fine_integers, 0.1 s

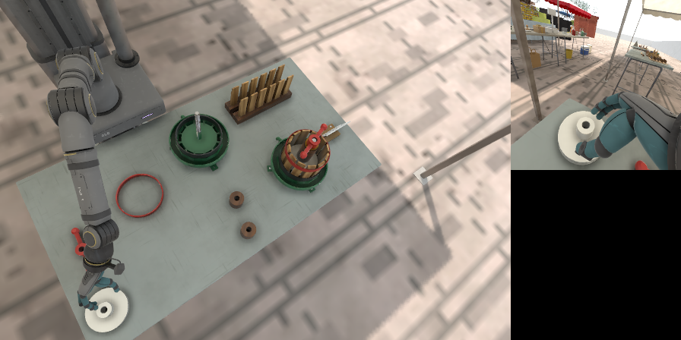R 669 -251 856, 52 5 -85, 6 -100 -2, 51, tips 13 7 104, 20 71 105, 6 71 105. Base. Camera 821 8 1775, -25 32 -92, 56 82 13
66901,-25112,85587,-29904,-886,-8391,5095,1258,742,10424,2020,7080,10549,553,7114,10527,0,0,0

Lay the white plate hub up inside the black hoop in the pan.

68832,-28228,83974,-29978,-57,-9377,5092,1260,725,10422,2018,7099,10550,546,7088,10523,-8,15,1
